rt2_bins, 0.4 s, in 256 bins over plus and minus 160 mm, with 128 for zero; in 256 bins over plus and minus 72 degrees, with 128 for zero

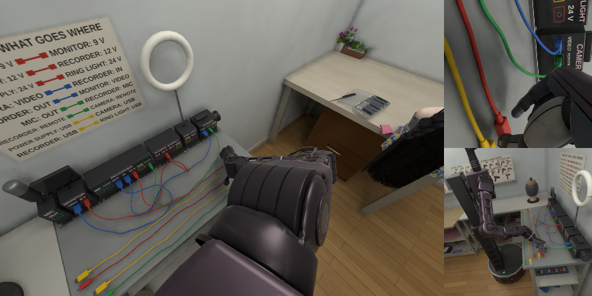R 287 -497 21, -15 -63 -76, 97 -25 2, 12, tips 13 22 104, 13 56 105, 6 37 62, -9 34 55, -18 33 50. Base. Head -59 52. Camera 87 -68 697, 31 -53 -79, -86 -51 0

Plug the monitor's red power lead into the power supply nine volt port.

0 128 128 120 128 128 128 248 128 134 128 129 121 128 128 128 128 128 128 128 128 128 128 128 128 128 128 128
